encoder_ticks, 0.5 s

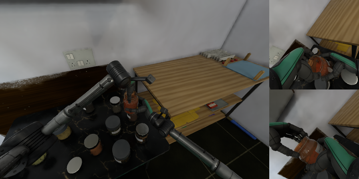R joints 19 31 -45 98 28 5 92, 507 28 907, 18 98 -1, 98 -18 2, 69, tips 16 4 124, 21 88 125, 4 88 125, -13 88 122, -28 91 109. L joints 52 21 -49 110 25 -96 47, 505 20 968, 0 0 -100, -99 13 0, 58, tips 16 -11 125, 21 -85 126, 4 -84 126, -13 -77 121, -28 -79 109. Torso joints 273. Base. Head 0 36. Camera 130 0 1335, 76 0 -66, 0 -100 0
2263,2400,1533,3159,2369,2099,3093,69,16,4,124,21,88,125,4,88,125,-13,88,122,-28,91,109,2645,2285,1490,3300,2329,951,2587,58,16,-11,125,21,-85,126,4,-84,126,-13,-77,121,-28,-79,109,273,0,0,2048,2047,2452

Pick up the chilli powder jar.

2264,2402,1532,3161,2371,2100,3096,54,18,47,116,20,65,123,4,72,123,-13,83,122,-28,88,110,2646,2285,1490,3300,2329,950,2587,62,16,-10,124,21,-86,126,3,-86,126,-13,-79,121,-28,-81,109,273,0,0,2048,2048,2452
